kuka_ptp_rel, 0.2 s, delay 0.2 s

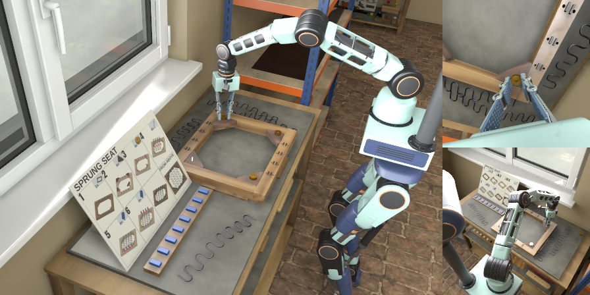R joints -22 61 -33 72 35 56 37, 644 30 84, 0 -1 -100, 81 59 0, 24. Torso joints 411. Base. Camera 125 1468 1070, 27 -75 -60, -93 -38 5

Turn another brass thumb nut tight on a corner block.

PTP_REL {A1 -1.72, A2 1.77, A3 -3.87, A4 -0.87, A5 3.67, A6 2.18, A7 22.31}
GRIP(19.6)
